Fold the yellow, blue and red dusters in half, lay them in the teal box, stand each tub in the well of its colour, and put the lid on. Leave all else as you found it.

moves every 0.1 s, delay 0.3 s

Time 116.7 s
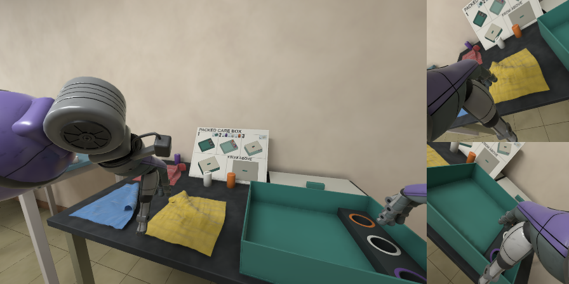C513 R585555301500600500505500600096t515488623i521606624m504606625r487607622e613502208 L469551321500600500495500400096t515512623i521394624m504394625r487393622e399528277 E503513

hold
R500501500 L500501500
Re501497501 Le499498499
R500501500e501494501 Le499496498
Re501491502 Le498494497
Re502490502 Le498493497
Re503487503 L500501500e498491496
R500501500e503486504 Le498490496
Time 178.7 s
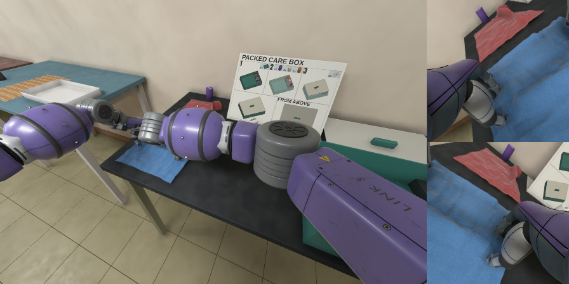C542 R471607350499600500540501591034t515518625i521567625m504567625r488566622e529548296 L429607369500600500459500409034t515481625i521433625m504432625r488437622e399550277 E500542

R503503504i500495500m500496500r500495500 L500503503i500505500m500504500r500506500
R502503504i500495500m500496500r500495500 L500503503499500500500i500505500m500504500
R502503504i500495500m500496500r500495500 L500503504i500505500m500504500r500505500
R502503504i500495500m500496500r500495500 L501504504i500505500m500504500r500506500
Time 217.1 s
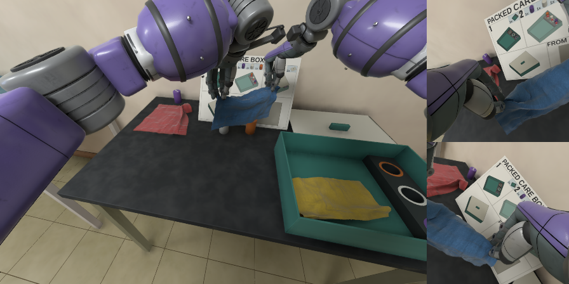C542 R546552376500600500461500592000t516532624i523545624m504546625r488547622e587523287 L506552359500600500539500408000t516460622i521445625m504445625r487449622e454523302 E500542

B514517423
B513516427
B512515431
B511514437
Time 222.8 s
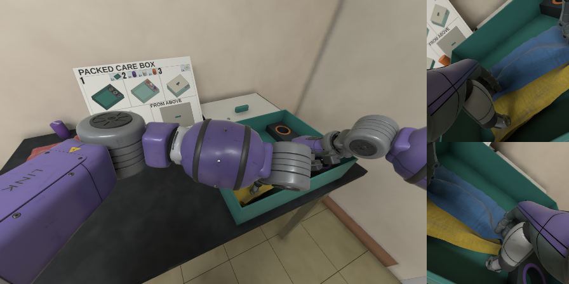C542 R566599331501600498463502593050t515514624i521579625m504579625r488579622e619540250 L524599315501600498537498407050t515486625i521421626m504421625r487420621e458544298 E500542

R500458500501500501500e500493501 L500457499e501450495
R500466500e500491500 L500466500501500500500e500461493
R500475500501500500500 L500474500e499475495
R500485500 L500486500e500487497
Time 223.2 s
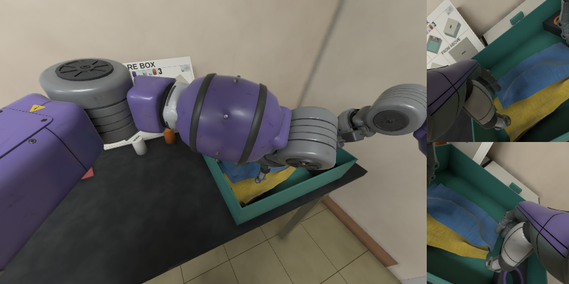C542 R566584330501600498463502593050t515514624i521579625m504579625r488579622e620535249 L525584314500600499537499407050t515486625i521421626m504421625r487420621e460523299 E500542

Le501497499
hold
L500500500
R498500501 L498499501
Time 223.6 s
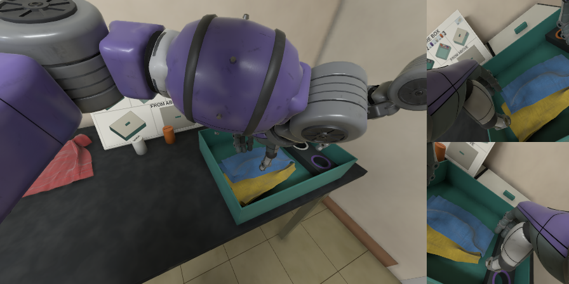C542 R566570330500600500463500593050t515514624i521579625m504579625r488579622e621532249 L525570314500600500537500407050t515486625i521421626m504421625r487420621e460511297 E500542

R490501502500501500500 L490500503500501500500
R480502504500502500500 L479501507500502500500
R468502506500503500500 L466502511500503500500
R458502508500504500500 L457503513500504500500
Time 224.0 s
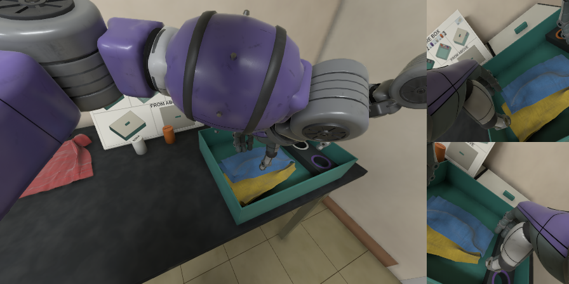C542 R566570330500600500463500593050t515514624i521579625m504579625r488579622e620532249 L525570314500600500537500407050t515486625i521421626m504421625r487420621e459511297 E500542

R453502509500504500500e479501537 L451503515500504500500e448499495
R452503509500504500500e476500537 L450503515500504500500e447498490
R452503509500504500500e472501538 L450502515500505500500
R452503508500505500500e469502537 L450503515499505501500
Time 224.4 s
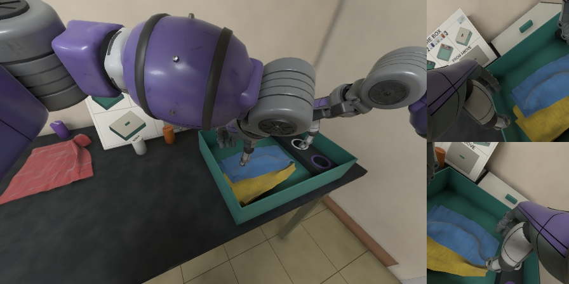C542 R553571332500600500467500594050t515514624i521579625m504579625r488579622e616533259 L512570318500600500533500405050t515486625i521421626m504421625r487420621e445512297 E500542

R452502509500505500500e465501536 L450503516500504501500
R452503509500504500500e464501533 L450503515500504500500
R451503509500504500500 L450503515500504500500
R451503509501505500500 L449502515500505500500
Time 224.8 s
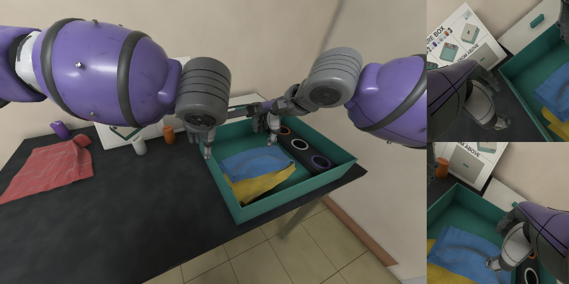C542 R533572336500600499473501596050t515514624i521579625m504579625r488579622e604534275 L490572325500600500526500403050t515486625i521421626m504421625r487420621e422512292 E500542

R453503509501505500500 L450503516500505500500
R454503508500504500500e458500521 L452503515500504500500
R457502507500503501500e460499517 L455502514500503500500
R464501507501503501500e464497513 L462501512500503500500
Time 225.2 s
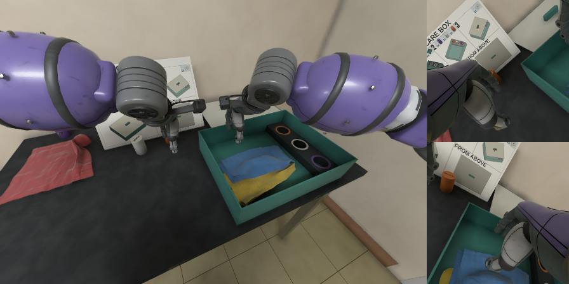C542 R512573340500600499480501598050t515514624i521579625m504579625r488579622e587535288 L469573331500600500520500402050t515486625i521421626m504421625r487420621e402516281 E500542

R471502505500503500500 L470501509500503500500
R478501504500502500500 L477501507
R489500502 L488501504501501500500
R497500501
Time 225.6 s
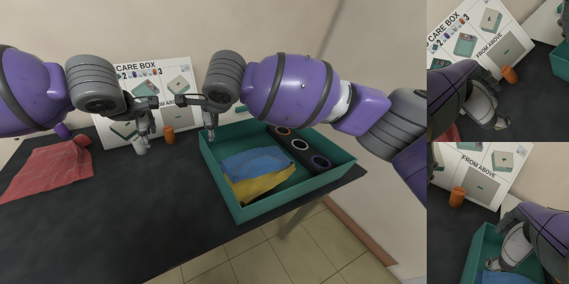C542 R494574343500600500485500599050t515514624i521579625m504579625r488579622e570534296 L450574337500600499514499401050t515486625i521421626m504421625r487420621e391519270 E500542

hold
hold
L500500500
B502503505
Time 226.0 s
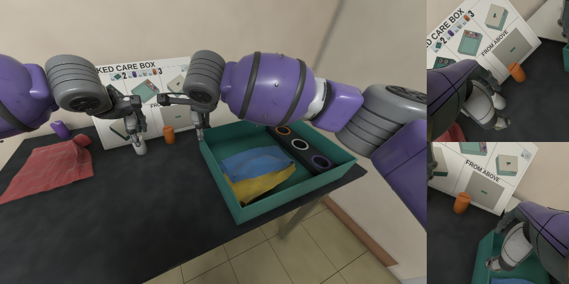C542 R488574344500600499487501599050t515514624i521579625m504579625r488579622e564534298 L444574339500600500512500401050t515486625i521421626m504421625r487420621e388521266 E500542

B506508514
B510515524
B514521533
B517527541
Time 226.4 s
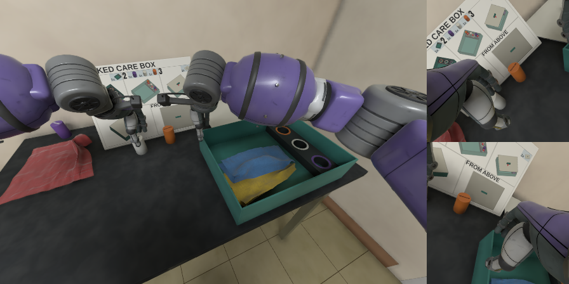C542 R488574344500600500487500599050t515514624i521579625m504579625r488579622e564534298 L444574339500600500512500401050t515486625i521421626m504421625r487420621e387521267 E500542

B519531547
B521534552
B522536556
B522537558
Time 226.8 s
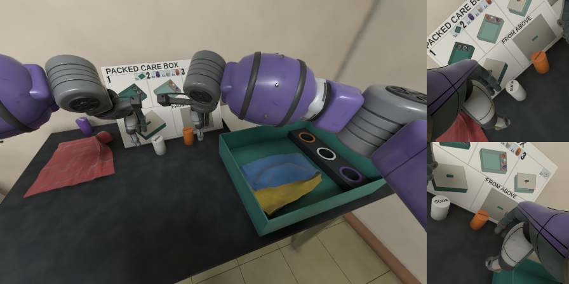C542 R488574344500600500487500599050t515514624i521579625m504579625r488579622e564534298 L444574339500600500512500401050t515486625i521421626m504421625r487420621e387521266 E500542

B523537558
B522535555
B520532550
B518528544
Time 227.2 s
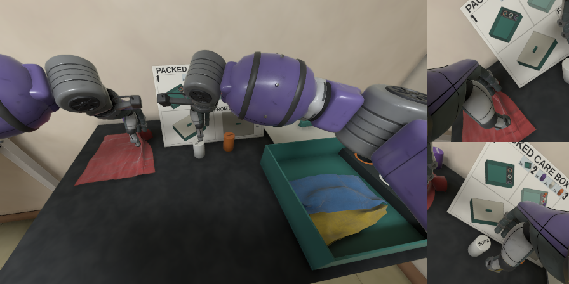C542 R488574344500600499487501599050t515514624i521579625m504579625r488579622e564534297 L444574339500600500512500401050t515486625i521421626m504421625r487420621e387521266 E500542

B515524538
B512519530
B508513520
B504506510
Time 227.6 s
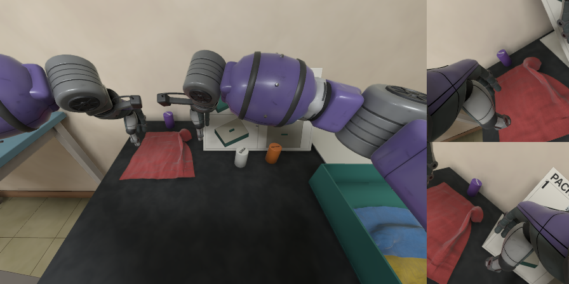C542 R488574344500600499487501599050t515514624i521579625m504579625r488579622e564534297 L444574339500600500512500401050t515486625i521421626m504421625r487420621e388521266 E500542

hold
hold
hold
hold
